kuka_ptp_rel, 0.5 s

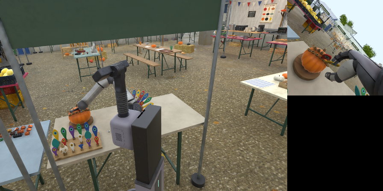R joints 145 14 31 111 -108 -71 130, 559 -148 263, 36 -26 -90, 65 -62 44, 35, tips 13 15 104, 20 63 105, 6 63 105, -8 34 55. Torso joints 765. Base. Camera -431 710 936, 39 -81 -43, -91 -41 -5

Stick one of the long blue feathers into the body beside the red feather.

PTP_REL {A1 -7.62, A2 4.94, A3 3.24, A4 -2.56, A5 13.05, A6 4.05, A7 -7.80}
GRIP(35.5)
